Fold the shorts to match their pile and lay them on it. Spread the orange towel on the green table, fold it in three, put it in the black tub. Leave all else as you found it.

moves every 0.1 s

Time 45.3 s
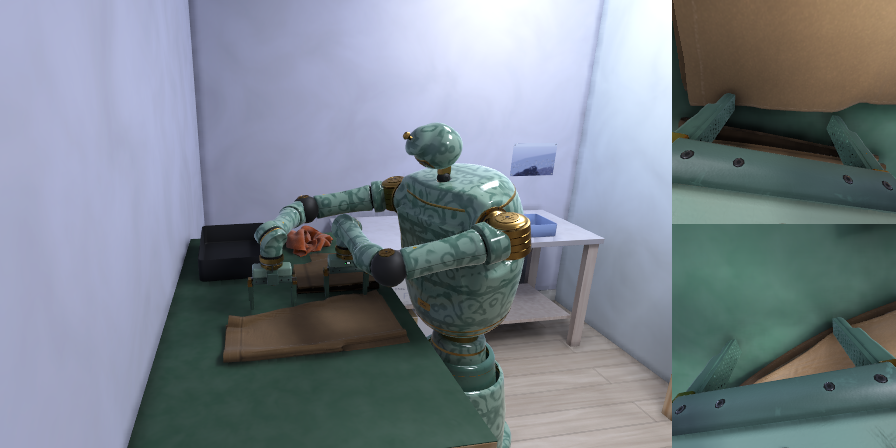C517 R452666569500600500599500517109e474610639 L507666590501600500401501484110e532614522

R501489500 L501489498499500501497
R501480501 L502480495
R501474501501500501495 L502474492500499500500
R501474501 L502475488
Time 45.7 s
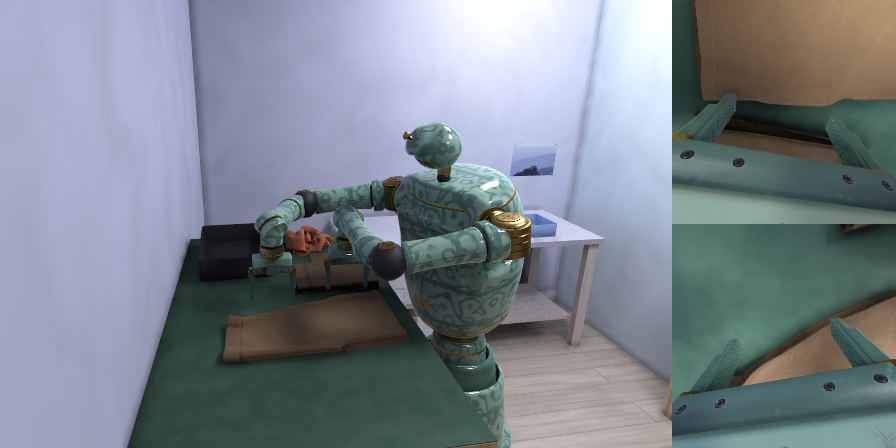C517 R452657569499600500599501517104e473605639 L507657587500600500401500483107e531608520

R502479501500500500500 L503479485500500500497
R504486502 L503485481501500500500
R505490502499501499500 L503491476
R506493502498500499500 L502494470501500500500
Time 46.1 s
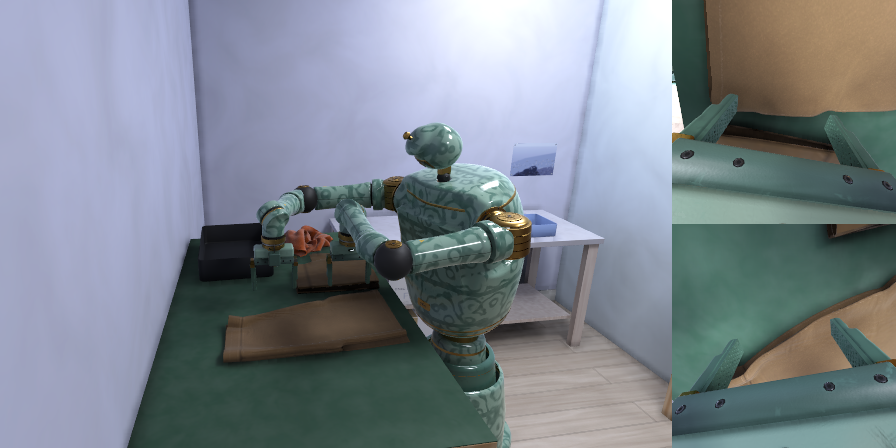C517 R454651570500600499599500516104e473601641 L508651577499600501401500483104e532604511

R508494503498500500497 L501494467501500500500
R510495503 L501495464502500500500e514501467
R510495503499500500500 L501496462502500500497e516502466
R511496504498500499500 L500497460e518500466
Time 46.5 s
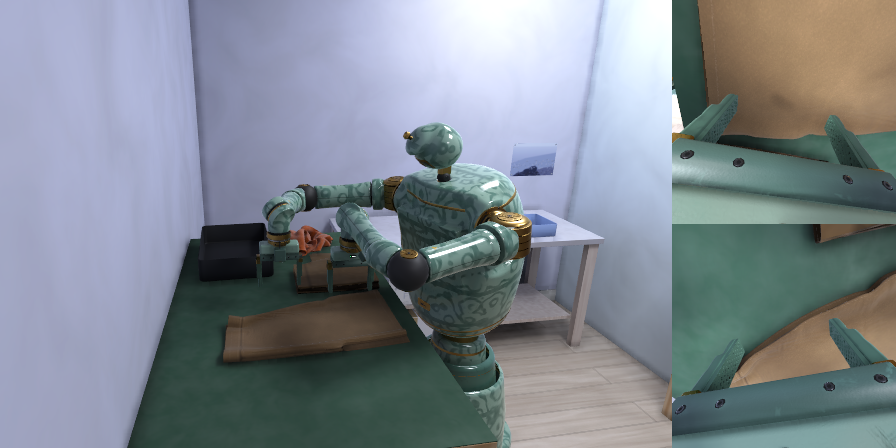C517 R458649571500600496599501517101e473601644 L509649561499600504401500483101e538604496

R513497504498500499500 L498497460501500500500
R514497504 L497497462
R515498504499500500497 L496498463501500500500
R516499504498500500500 L494499464501500500500
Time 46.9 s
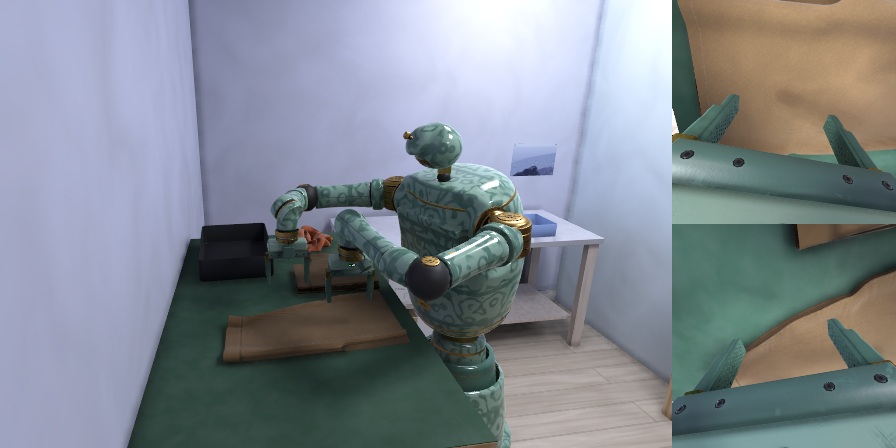C517 R464648573500600494599501517098e473602648 L507648544499600506401500483101e547603483

R518500503498500499500 L492500466501500500497
R525502499498500499500e501510503 L488502465502500501500
R532505496498500499500e502515499 L485505463502500501500
R536508493498500499500e502515496 L484508464502500500500
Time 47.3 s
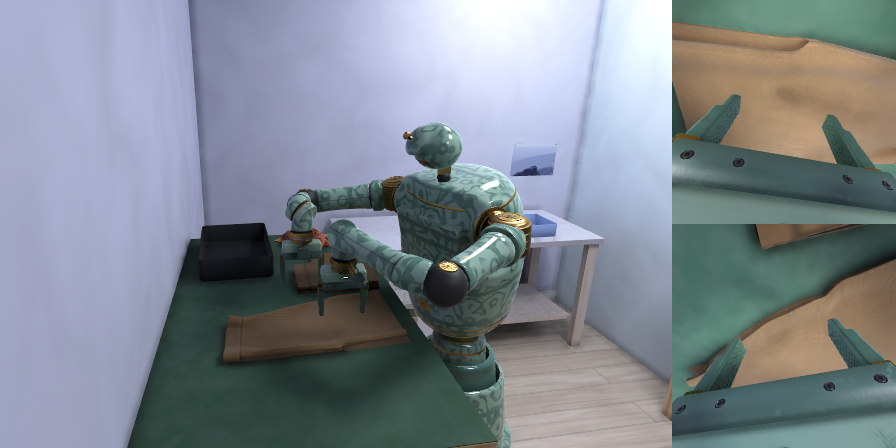C517 R476650572501600491599500516098e474606649 L501650528498600509401500483098e555603475

R536510492498500500497e501512493 L484510468502500500500
R528513494498500500500 L487513478
R519516496 L492516487501499501497
R511521497499500499500 L496520494501500501497
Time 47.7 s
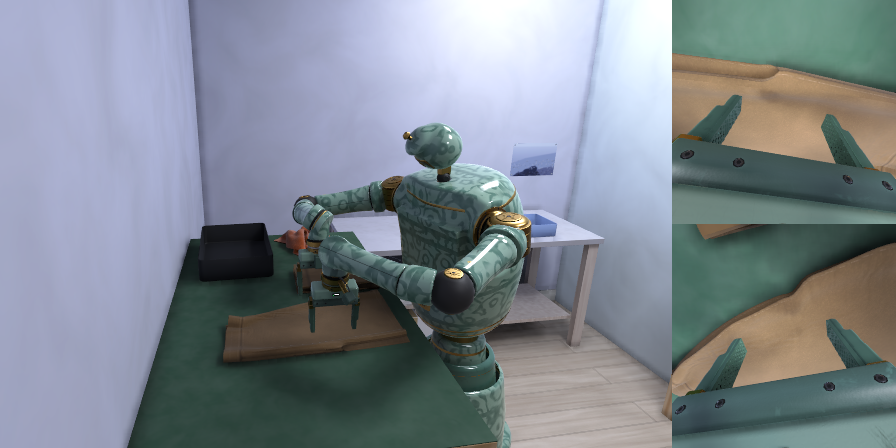C517 R487657570501599488599501516095e475612647 L497657519498599512402500483095e558606473

R507524498 L499523497
R503519500 L500519499
R501512501 L500512500
L500506501
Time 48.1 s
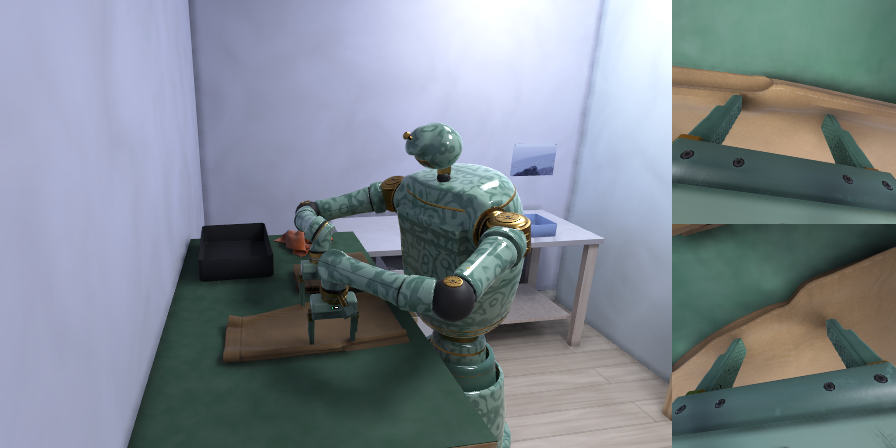C517 R488664569502599488599500516095e476617647 L496664518498599512401500483095e558610473

R500501500
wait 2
L501499500
R501500500 L501500500
R501502500 L501502500
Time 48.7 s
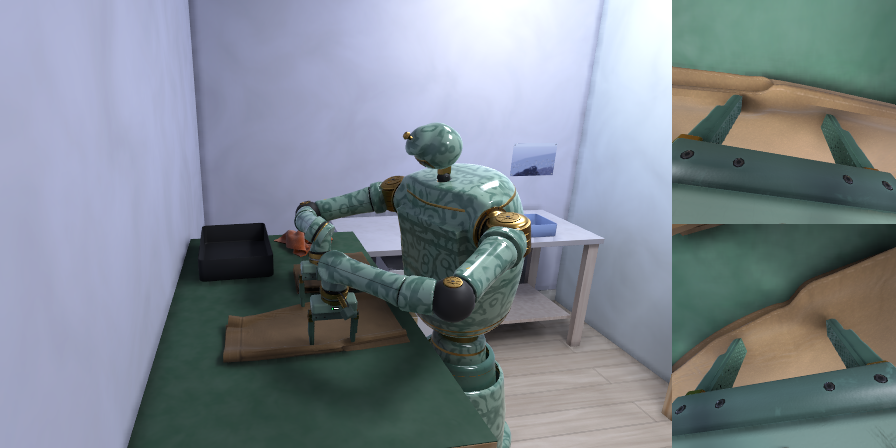C517 R488664569502599488599500516095e476617647 L496664519498599512401500483095e558610473

R501503500 L500503500
R500503500 L500503500
R500503500 L501503501
R501502501 L501503501
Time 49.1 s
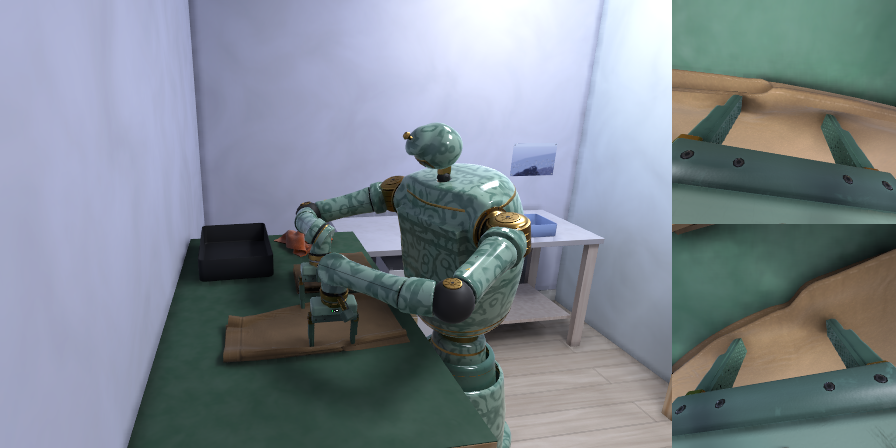C517 R488666569502599488599500516095e476618647 L496666519498599512401500483095e558611473

R501502501 L500503500
R500503500 L500503500
R500503500 L501503500
R501503500 L501503500
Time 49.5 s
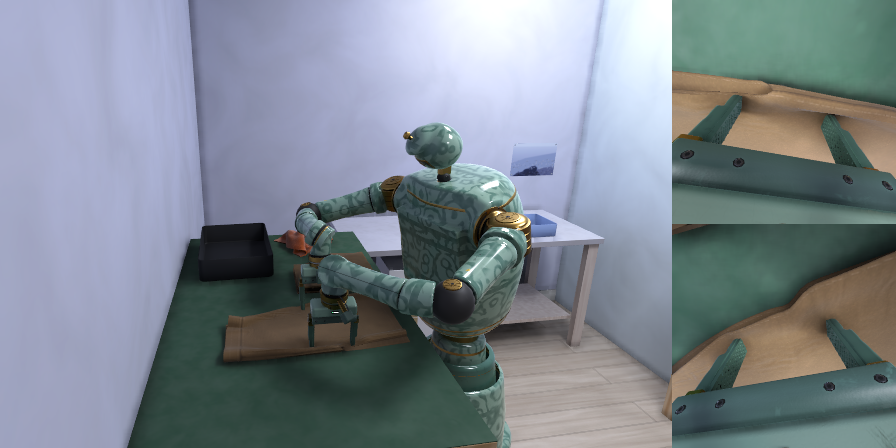C517 R488667569502599488599500516095e476618648 L496667518497599512401499483095e559612473

R500503500
L500503500
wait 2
R500503500500500500495 L501503500500500500495
hold
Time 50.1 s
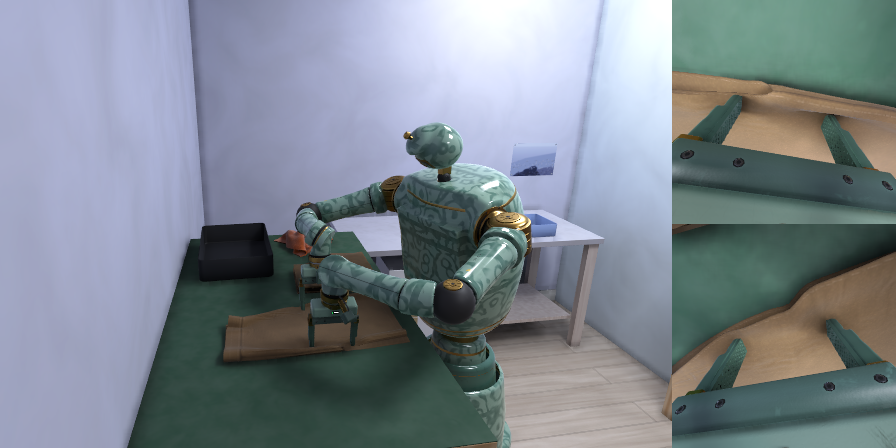C517 R488667569502599488599500516095e477619648 L496667519497599512401499483095e559612473

hold
R500502500500500500495 L500503500500500499495
hold
R500503500500500500497 L500503500500500500497
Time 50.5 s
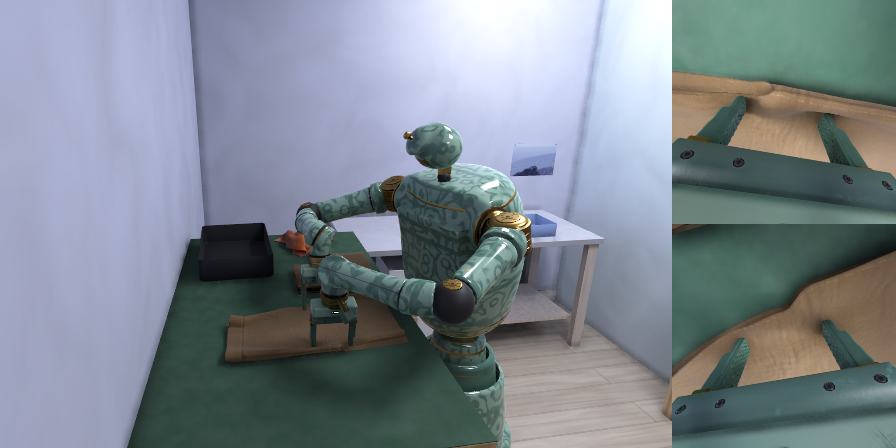C517 R488667569502599488599500516086e477619648 L496667519497599512401499483086e558612473

hold
L501503500
R500502501500500500495 L501503500500500499495
hold
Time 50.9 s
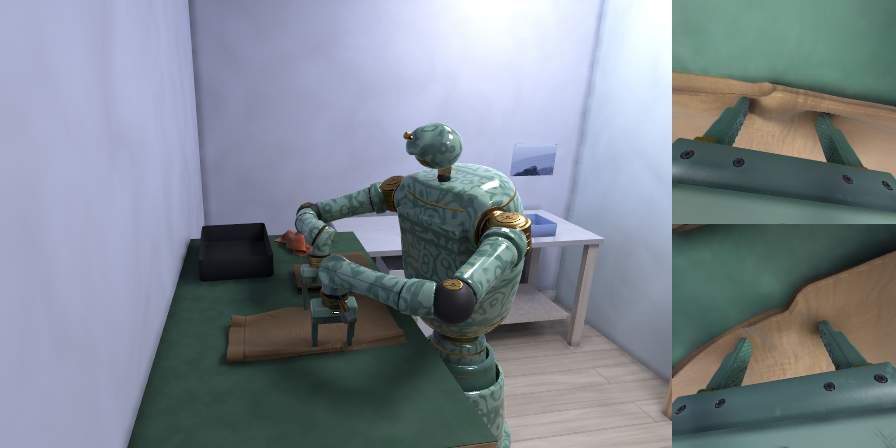C517 R488667569502599488599500516079e477619648 L496667519497599511401499483079e558612473

R500503500500500500495 L500503500500500499495
hold
R500503500500500500497 L501503500500500500497
hold
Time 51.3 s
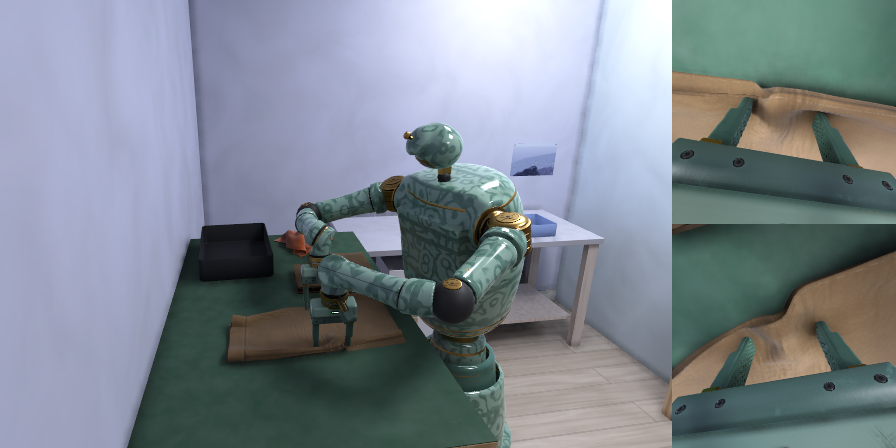C517 R488667569502599488599500516072e477619648 L496667519497599511401499483072e558612473

L501504500
hold
R500502500500500500495 L501503500500500499495
hold
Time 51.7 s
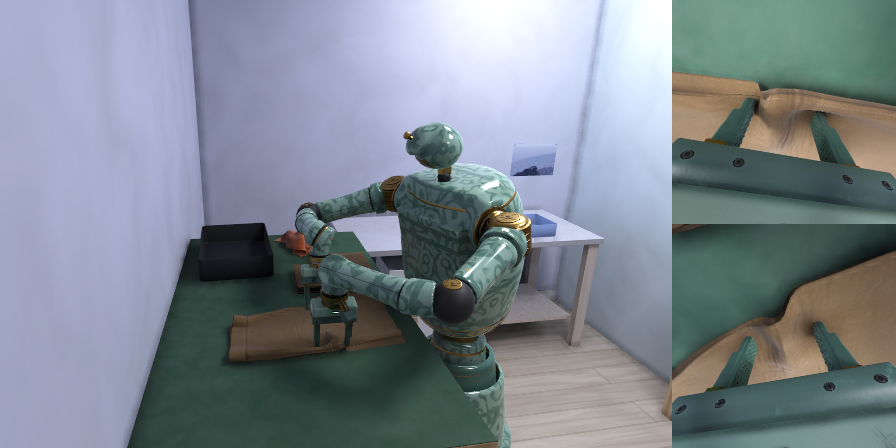C517 R488667569502599488599500516068e477619648 L496667519497599511401499483067e558612473

R500503500500500500495 L500504500500500499495
hold
R500503500500500500497 L501503500501500500497
hold
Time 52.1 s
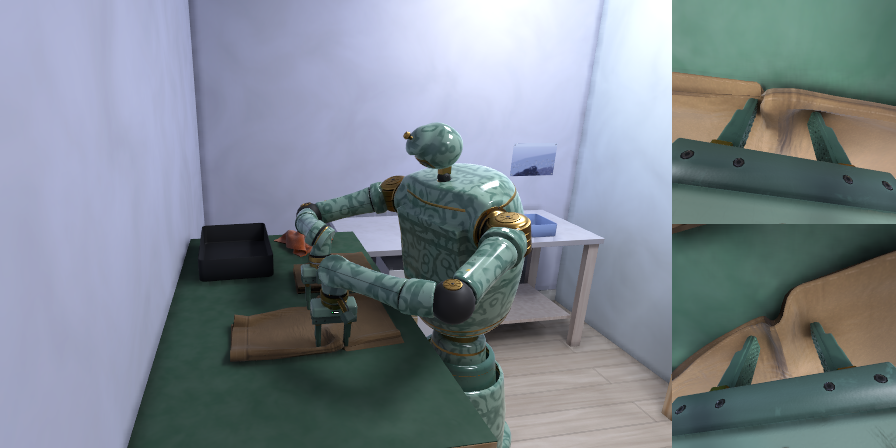C517 R488667569502599488599500516061e477619648 L496667519497599512401499483060e559612473

R500503501500500500497 L501503500500499499500
L501504500
R500503500501500500495 L501504500500500499495
hold
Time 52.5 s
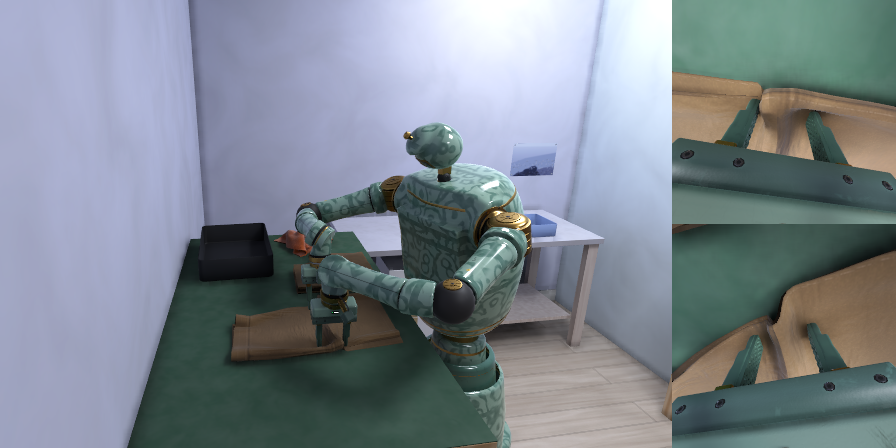C517 R488667569502599488599500517054e477619648 L496667519497599511401499483056e558612473

R500503500500500500495 L501503500500500499495
hold
R500502501500500500497 L501504500500500500497
hold
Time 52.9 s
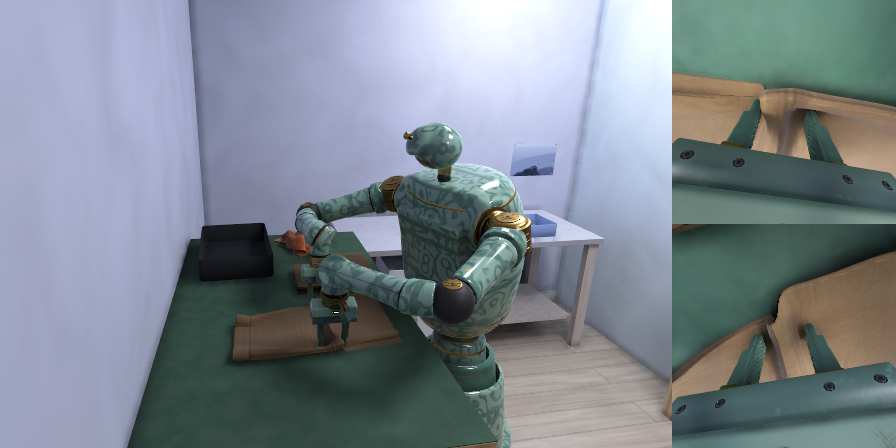C517 R488667569502599488599500517047e476619648 L496667519497599511401499483049e558612473

R500503500 L501503500500500499497
hold
R499503501500500500495 L501503500500500499495
hold
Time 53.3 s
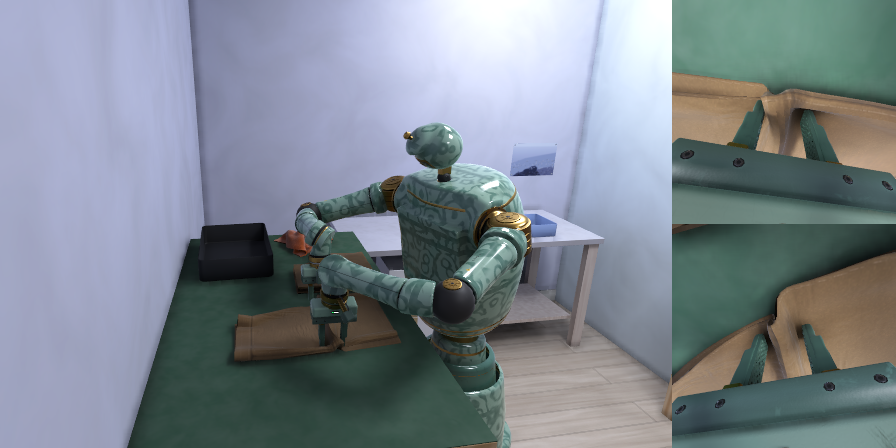C517 R488667569502599488599500517042e477619648 L496667519497599511401499483042e558612473

R500503500500500500495 L500504500500500500495
hold
R500503500500500500497 L501503500501500499497
hold
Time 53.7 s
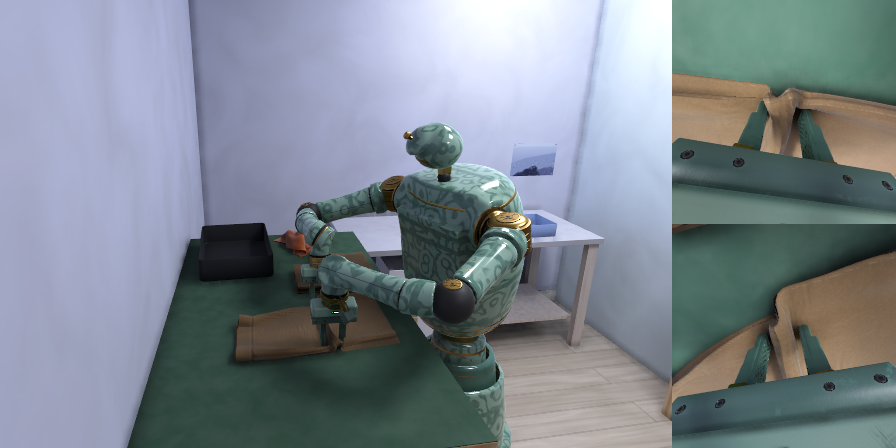C517 R488667569502599488599500517035e477619648 L496667519497599512401499483035e558612473

R500503500500500500495 L501504500500500499495
hold
R500503501500500500495 L501503500500500500495
hold
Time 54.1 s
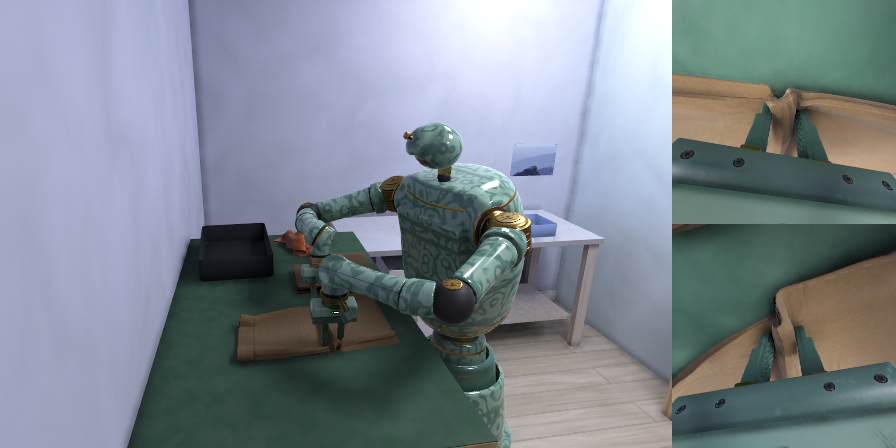C517 R488667569502599488599500517027e477619648 L496667519497599511401499483027e558612473

R500503500501500500497 L501504500500499499497
hold
hold
L501503500
R500503500500500500495 L501503500500500499495
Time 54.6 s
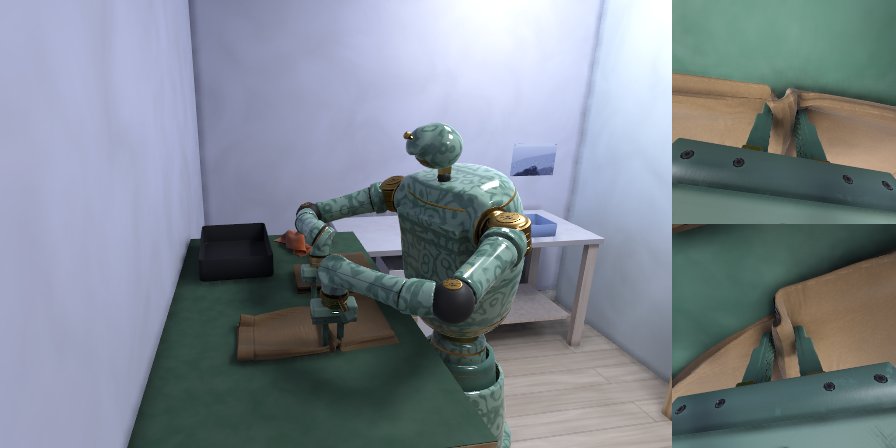C517 R488667569502599488599500517025e476618647 L496667519497599511402499483025e558612473

hold
R500503501500500500495 L501504500500500500495
hold
R500503500500500500495 L501503500501500499495
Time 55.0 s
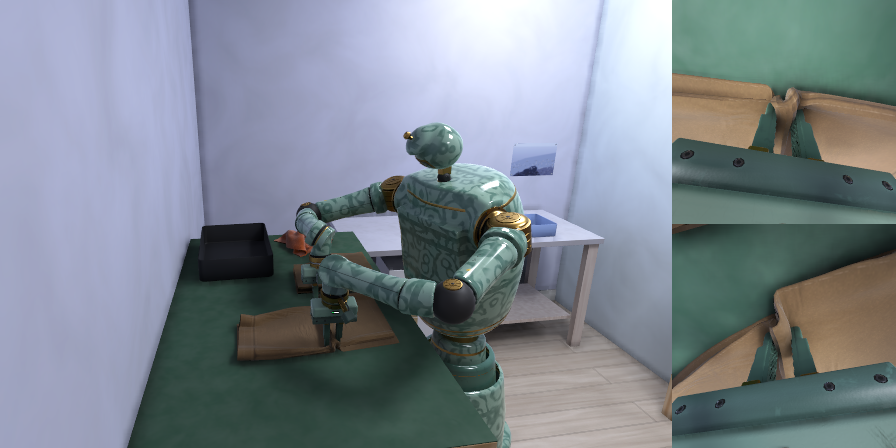C517 R488667569502599488599500517017e476618648 L496667519497599511402498483017e559612473

hold
R500503500500500500496 L501504500500500499495
hold
R500503501500500500496
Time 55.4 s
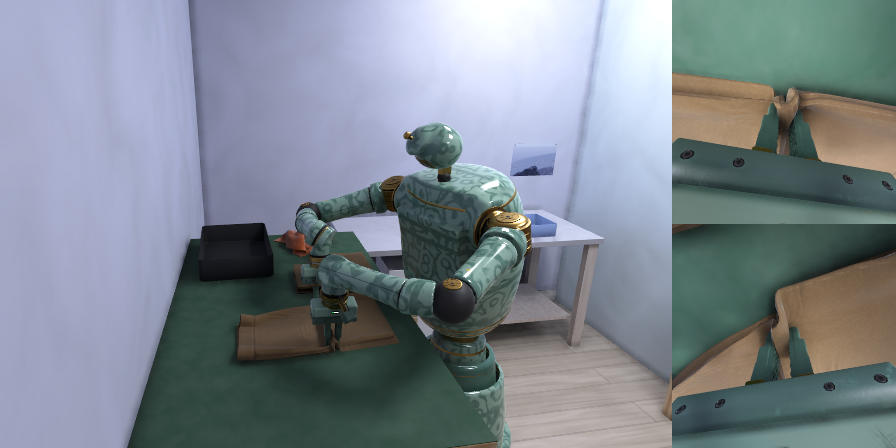C517 R488667569501599488599501517011e476618648 L496667519497599511402499483013e558612473

L500503500
L501503500500500500496
hold
R501503500500500499497 L501504500500500499505
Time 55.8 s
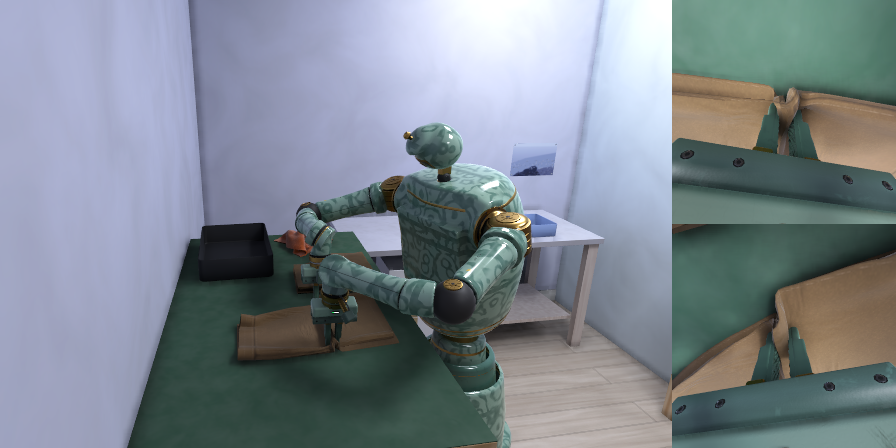C517 R488667569501599488599501517011e476618648 L496667519497599512402499483012e559612473

R501504500500500499497
R501504501501500500497
hold
hold
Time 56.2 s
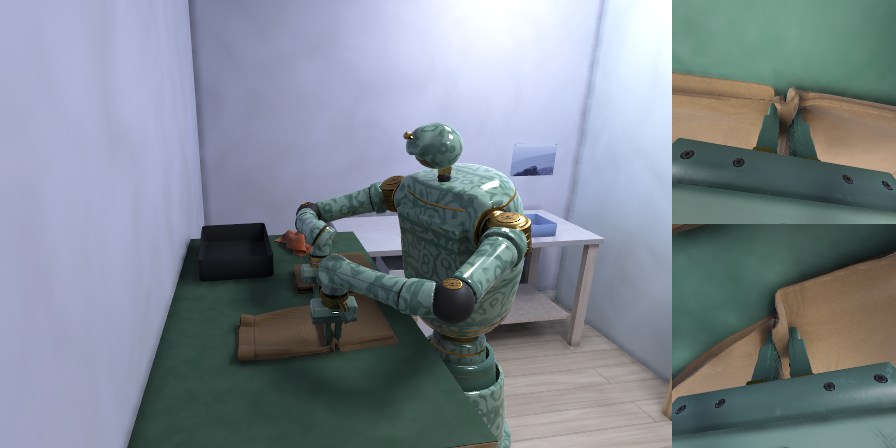C517 R488667569501599488599501517011e476618647 L496667519497599511402499483012e558612473

R500501501500500499500 L500501500
R500499500 L500499499500500500500
R500494500500501500497 L500494499500500500505
R500488500 L500489499500500501500
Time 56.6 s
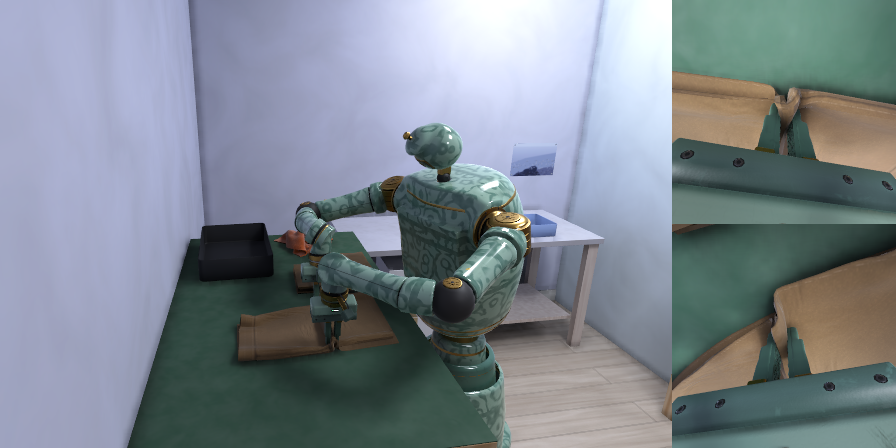C517 R488665569501599488599501516009e476618647 L496665518497599512402499483009e558611473

R500485500 L500485500500500501505
R499482500500500501500 L500482500500500501505
R499481501 L500481500
R499481500500500501500 L499481500500500501505
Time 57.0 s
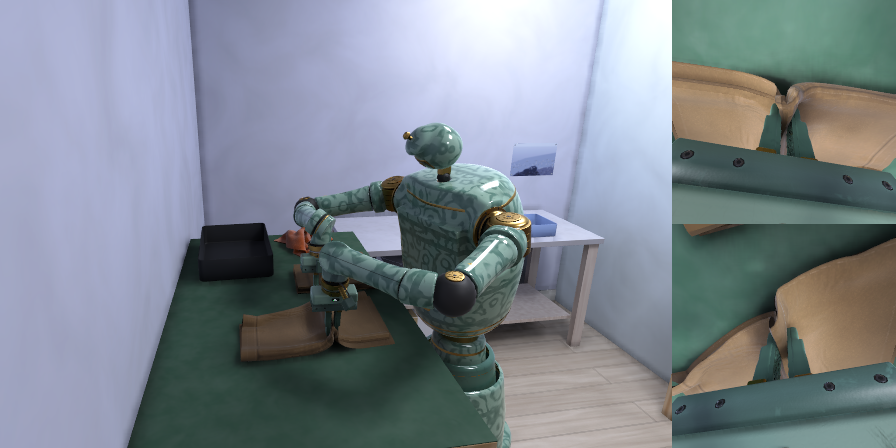C517 R487657569500599488599502516009e475613647 L496657518496599512402498483008e558607472

R500482500 L499482500
R500482500500500501500 L500481499
R499482500 L500481499500500501500
R499481500 L499481500
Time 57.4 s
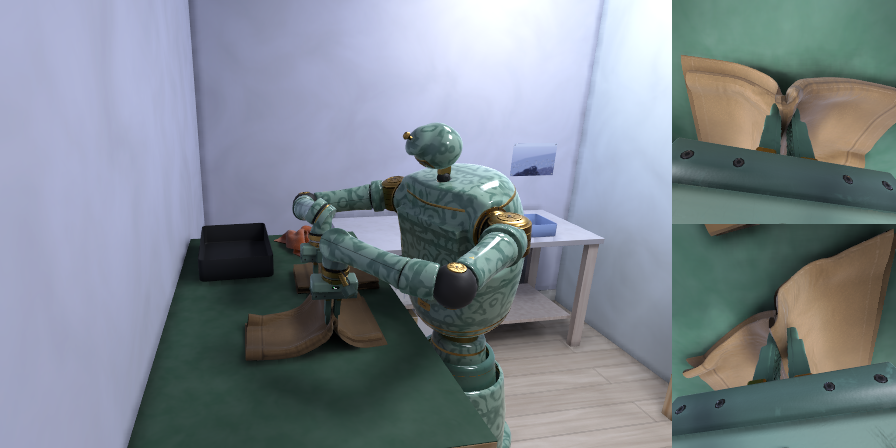C517 R487649569499599488599503516009e474608646 L495649518494599512402496482008e558602472

R500481500500500501500 L499482500
R500482501 L499482500499500501500
R499482501500500501500 L500482500
R499481500500501501500 L500481500500500501500
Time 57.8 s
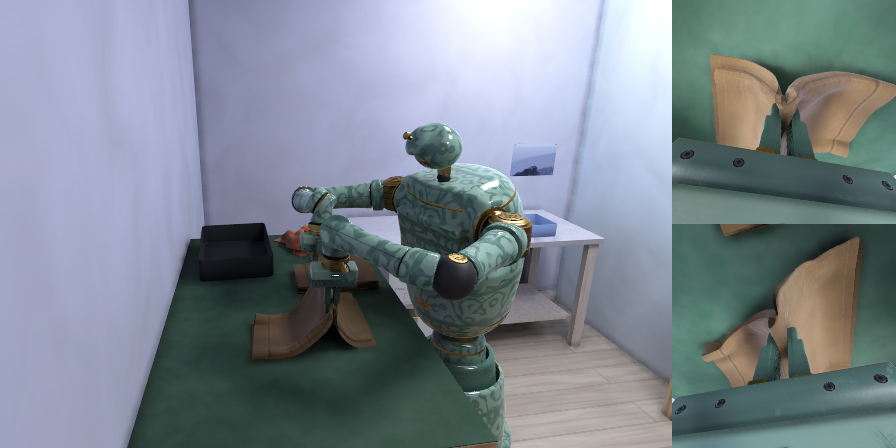C517 R486641569498599488599504516009e473603645 L495641518493599511402495482008e558597472

R500481500 L500481500
R499482500500500501500 L500482499500500501500
R499484501 L500484500
R500486501 L500486500500500501500
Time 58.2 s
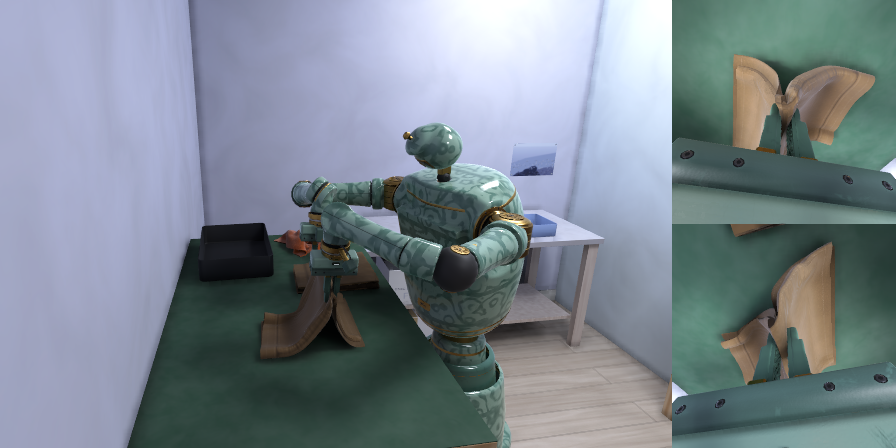C517 R486634569497599488599505516009e473598645 L494634518492599511402494482008e558593472

R500490500499500501500 L500490500
R500493500 L500493499
hold
hold
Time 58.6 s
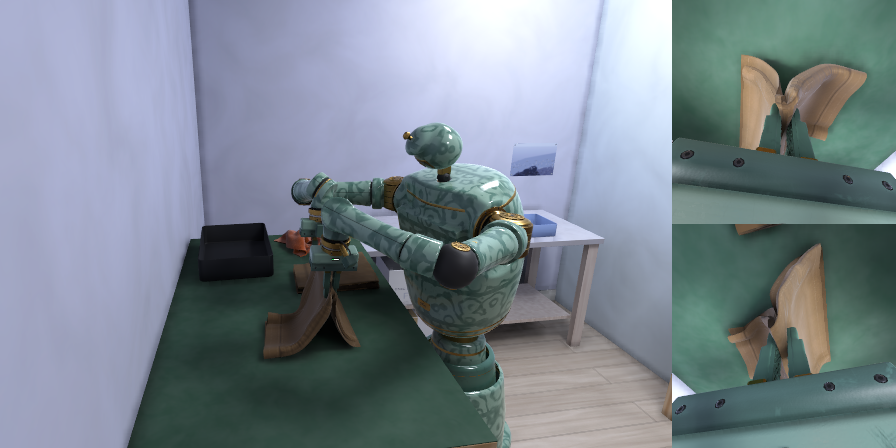C517 R486632569496599487599506516009e473596645 L494632518492599511402494482008e558591472

hold
L501499500
R501498501 L501497500
R501495501 L500494500
R500489501500500501500 L500489501499500501500
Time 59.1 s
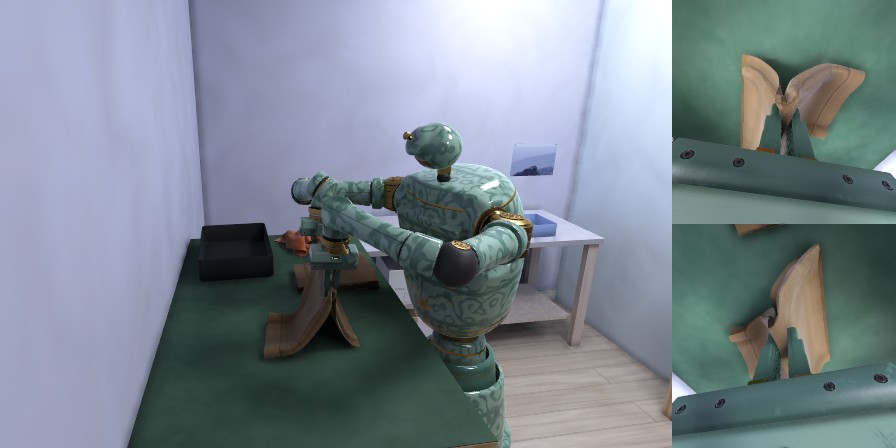C517 R486630569496599487599506516009e473596645 L494630518492599511402494482008e557590472

R499482500500501502500 L499483501499500502500
R498477500500501502500 L499477500500500502500e499491502
R496474499500500502500e501484495 L498474499500500502500
R495473498500500502500e501485495 L497473499499500502500
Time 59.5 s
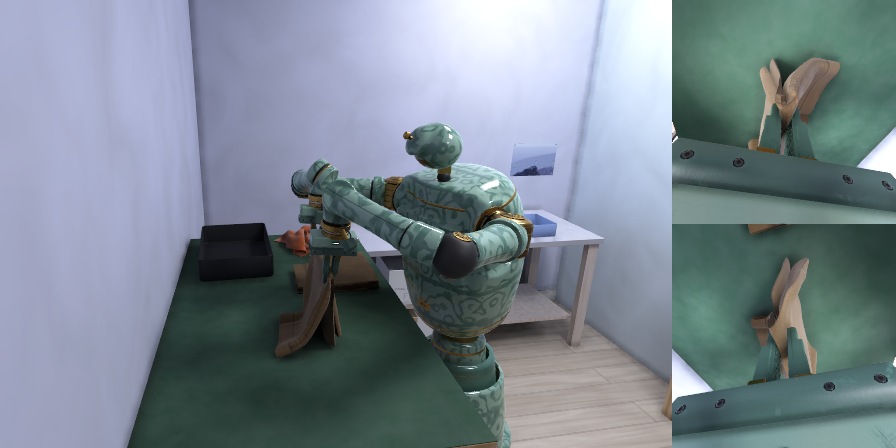C517 R484620568493599487598509515009e473590643 L493620518488599510402490482008e557586473

R494474498500500503500 L496473499499500502500
R493476498500501503500 L496475499500500503500
R493478497500501502500 L496478498500500503500
R493480496499500502500 L495481497499499503500
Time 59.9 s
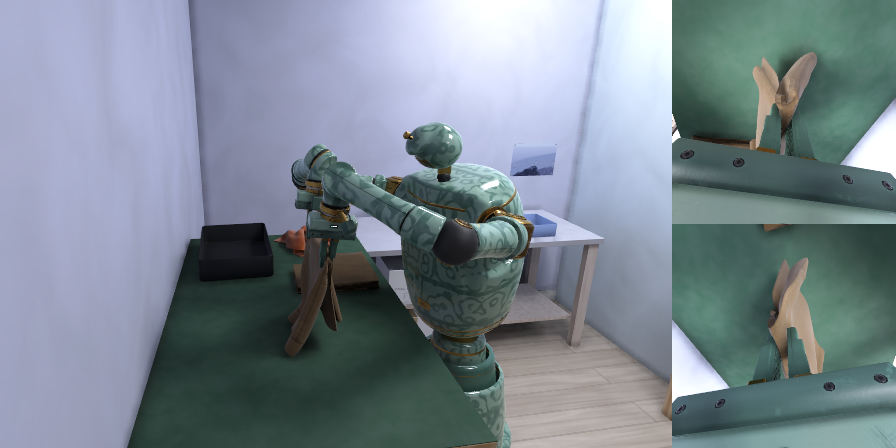C517 R481610567489599487598512515009e474582642 L491610517485598510402487482008e557579475

R492483496499500503500 L494483498
R491487496499500503500 L494486498499499502500
R491489496499498503500 L495489497499498503500
R491490495499497503500 L494490496499496504500
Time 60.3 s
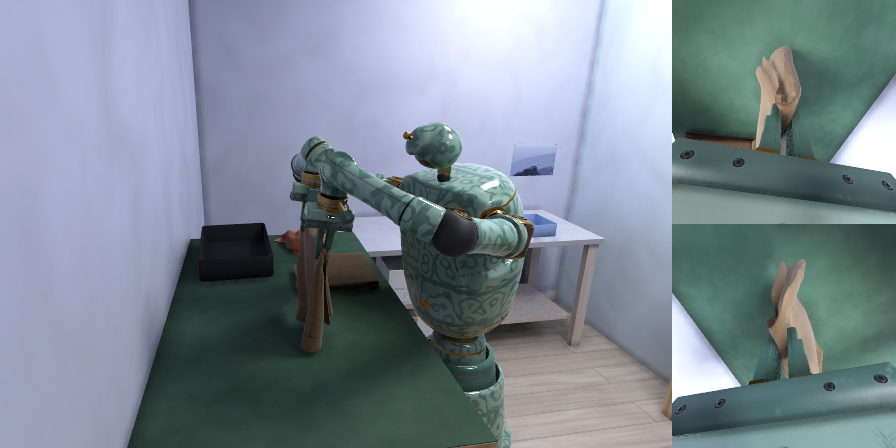C517 R477605565486598485597517516009e475578641 L488605516481598508404483480008e557576476

R489491493499496504500 L493490495499495504500
R488492492499496504500 L491491495499495504500
R487491492499496503500 L490492494499495504500
R485492491499496503500 L490492493499495503500
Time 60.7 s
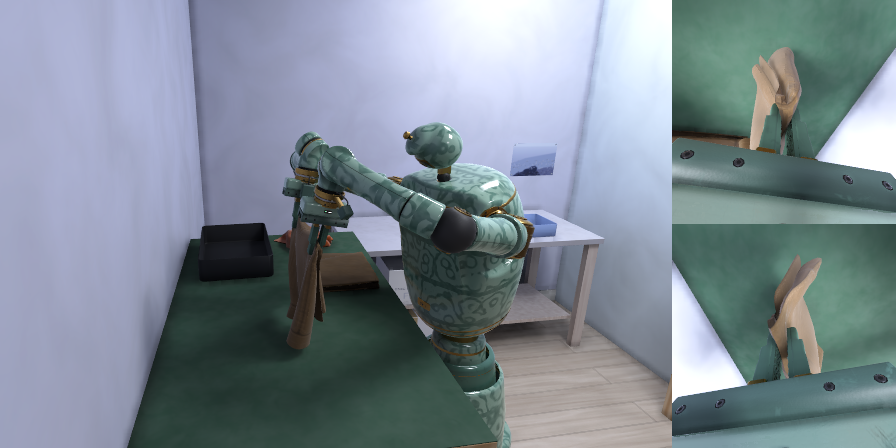C517 R471601561482597483595521522009e475575639 L484601513475597505406478473008e556574477

R484492490498496504500 L490492492499495503500
R483492489498495504497 L489493491499495504500
R481493488499495504500 L488493491499495504500
R480494487499496504500 L487494490499495504500
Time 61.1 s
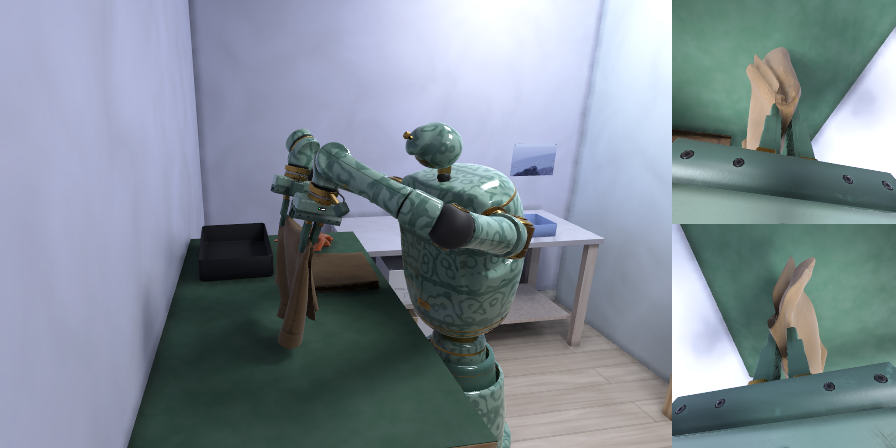C517 R462599556478596480592527528009e476573636 L479598509471596501410473466008e555572479

R480494486498496503500 L486494489499494504500
R479494486498496503500 L486494488499494504500
R477495485499496504500 L485495488498495504500
R476496484499496504500 L484496488498495504500
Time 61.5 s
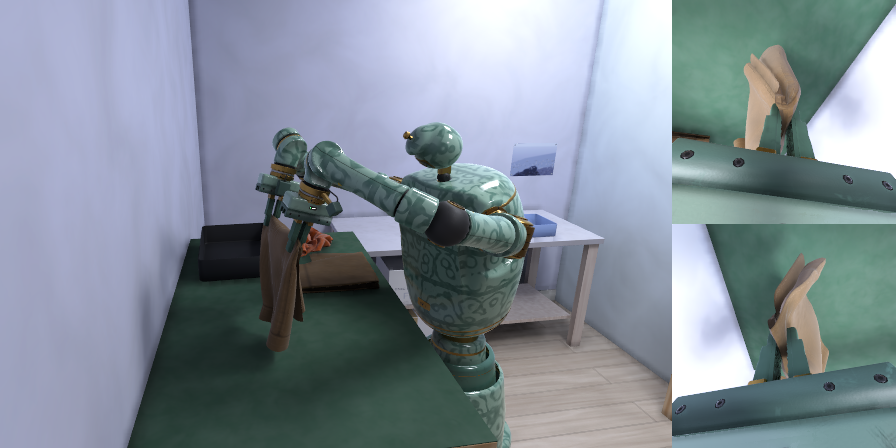C517 R452597550476594477589531533009e477572630 L472597503466594497415468459008e554572481

R476496483498495504500e502502484 L484496487499495503500
R477496484498496504500e502503483 L485497488499495503500
R479497486499497503500e503502482 L486497489499496503500
R484498489499497503500 L490498491499497503500
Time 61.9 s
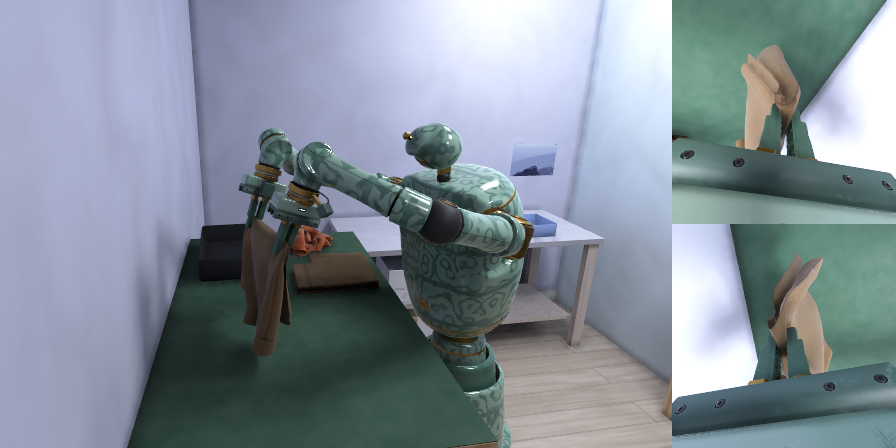C517 R442596543473593474586535538009e478572622 L465596498463593493419464454008e551572484

R490498492 L494498494499498503500
R495498496499499502500 L497498497
hold
hold
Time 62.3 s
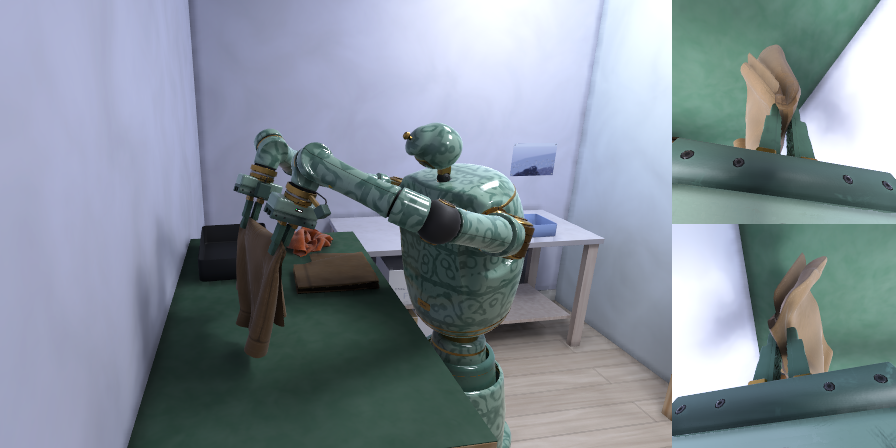C517 R440596541472592473584537539009e479573620 L464596496461592492420462454008e550572484

hold
hold
hold
hold
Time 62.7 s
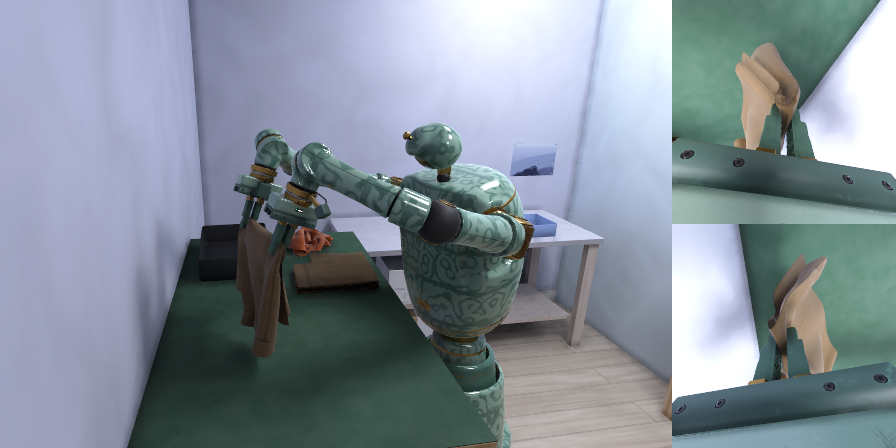C517 R440596541472592473584537539009e479573620 L464596496461592492420462454008e550572484

L501499501500499500500
hold
hold
hold
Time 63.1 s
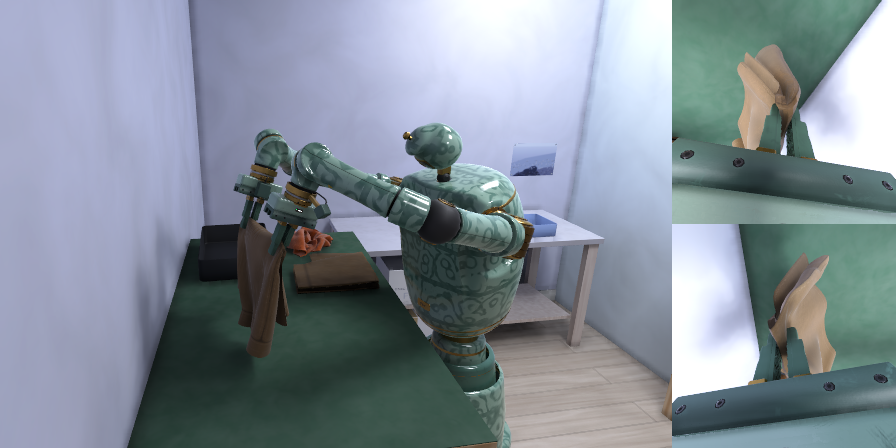C517 R440596541472592473584537539009e479573620 L464596496462592492420463453008e550572484

hold
hold
hold
hold
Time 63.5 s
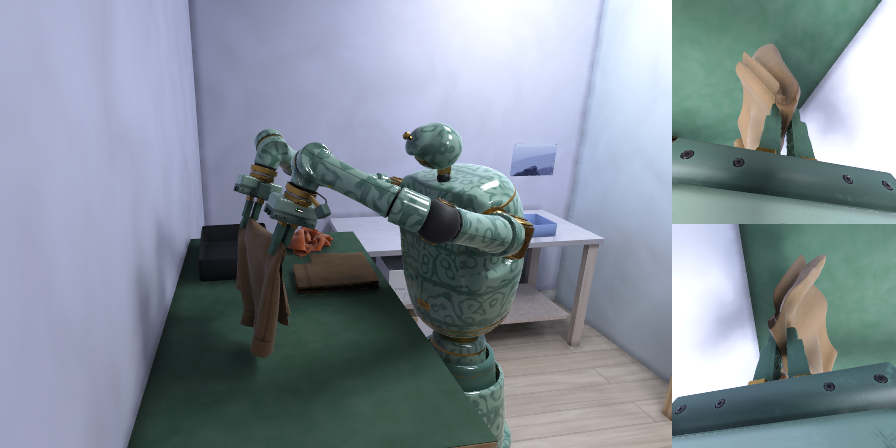C517 R440596541472592473584537539009e479573620 L464596496462592492420463453008e550572484

hold
hold
hold
hold
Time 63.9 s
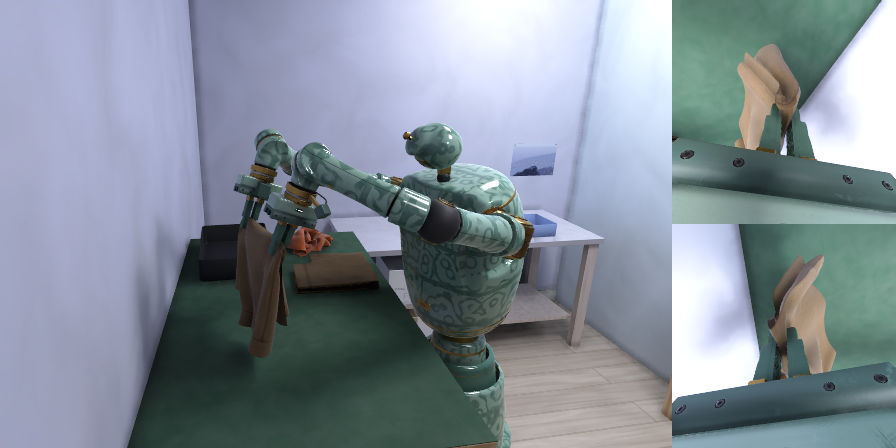C517 R440596541472592473584537539009e479573620 L464596497462592492420463453008e550572484

hold
hold
hold
hold
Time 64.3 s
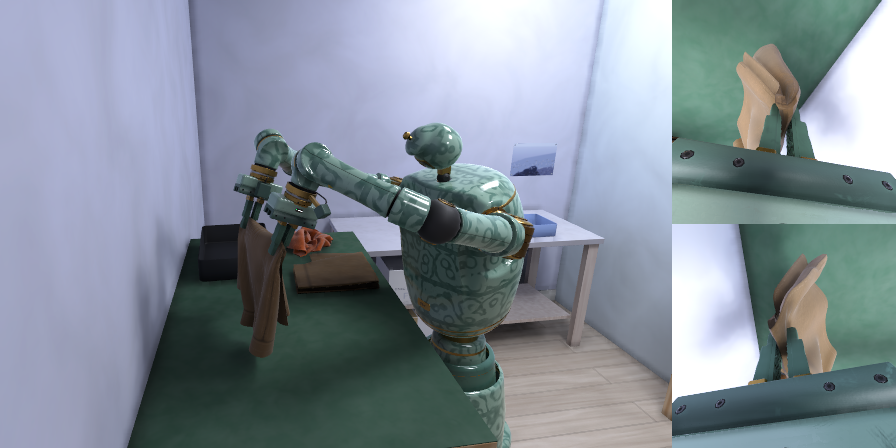C517 R440596541472592473584537539009e479573620 L464596497462592492420463453008e550572484

hold
hold
hold
hold
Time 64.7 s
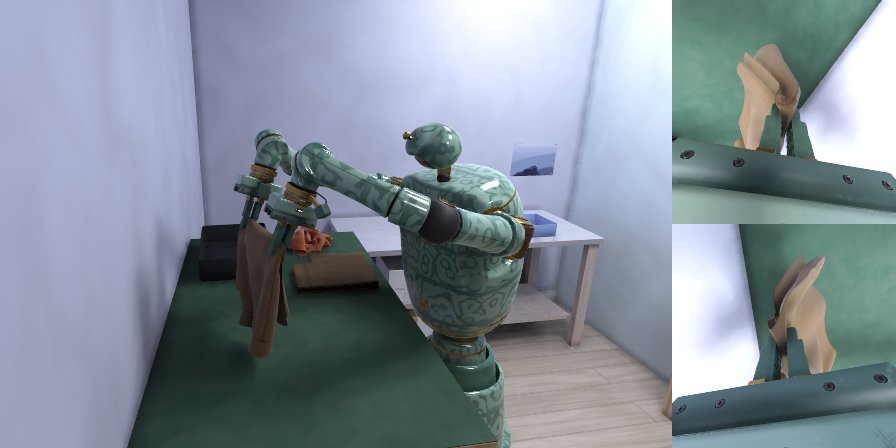C517 R440596541472592473584537539009e479573620 L464596496462592492420463453008e550572484

B498499499
B493495495
B486489488
B477483481
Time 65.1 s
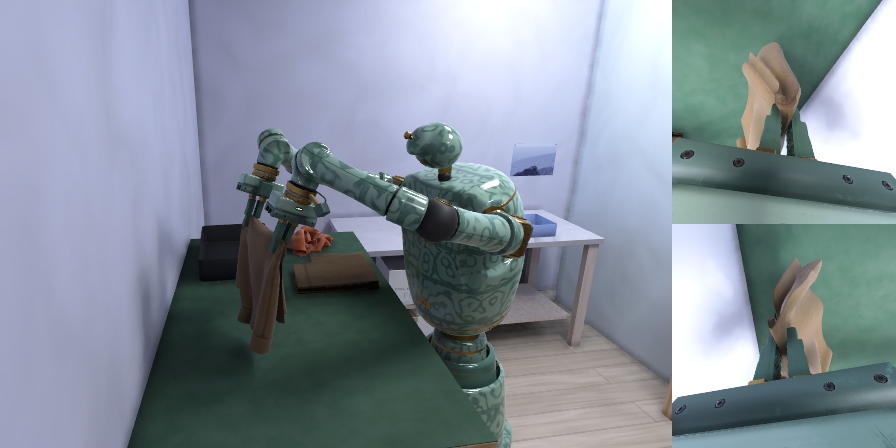C517 R441596550471592474585537537009e481573625 L463596504461592493419463455008e550572489

B470478476
B464473472
B458470468
B455468465
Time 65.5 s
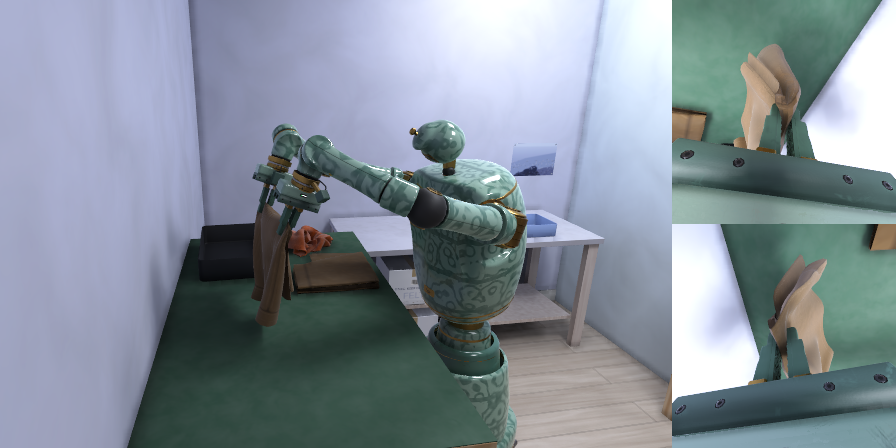C517 R447596584469592477588537529009e492573653 L465596536461592497415463462008e550572511

B453467463
B453466463
B454467464
B457469466
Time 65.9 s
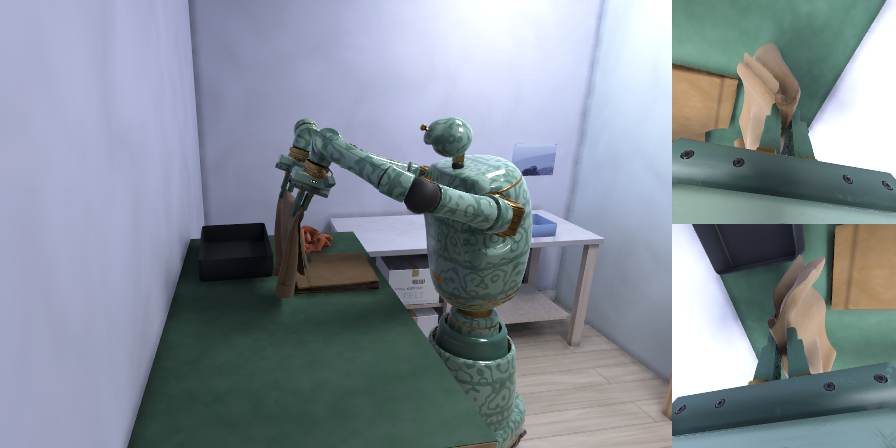C517 R458596624466592480591537519009e511573687 L471596575461592501412463472008e552572540

B461472470
B467476474
B473480479
B481486485
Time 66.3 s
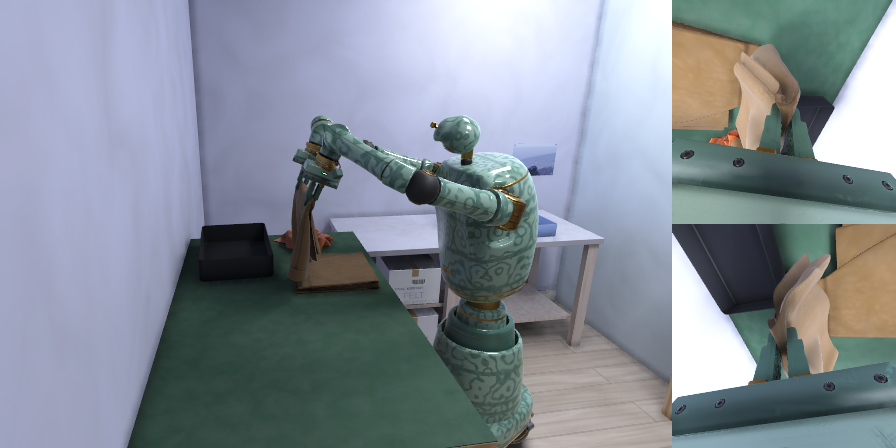C517 R468596650465592483592537512009e527573711 L478596600461592503410462479008e556572561

B489492491
hold
hold
L500499499
